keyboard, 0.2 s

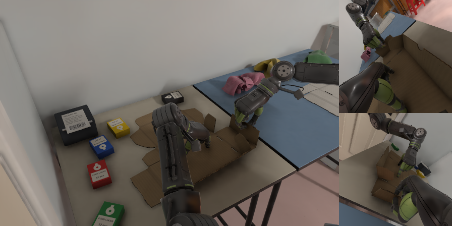R 237 578 697, -13 99 -5, -90 -14 -40, 0, tips 17 37 105, 20 51 108, 6 44 63, -10 41 57, -21 40 52. L 65 603 612, -6 99 11, -83 1 -55, 69, tips 13 12 123, 13 -101 125, 6 -44 69, -10 -41 61, -22 -40 56. Base. Camera 616, -2 59 81, 100 3 0

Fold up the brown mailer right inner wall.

R> a2 r8 s1 thumb 0 4 -3 index 1 -3 -3 ring 0 1 -1 L> x14 thumb 0 1 -1 index 0 -1 0 middle 0 0 1 ring 0 1 1 little 0 1 1
